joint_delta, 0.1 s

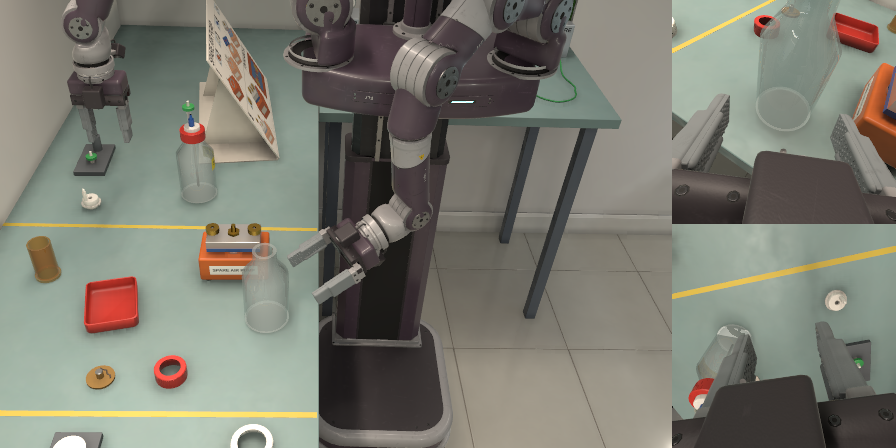R joints 82 38 16 98 0 29 -83, 118 -586 215, 0 2 -100, 1 -100 -2, 56. L joints -46 72 39 78 -15 -77 -2, 349 -197 78, 44 -82 -38, -88 -47 0, 94. Torso joints 910. Base. Camera 1201 -173 888, -78 2 -63, -1 100 4

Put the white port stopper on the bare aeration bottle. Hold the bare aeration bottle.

R528591485404494514477500 L501500500500499501500500
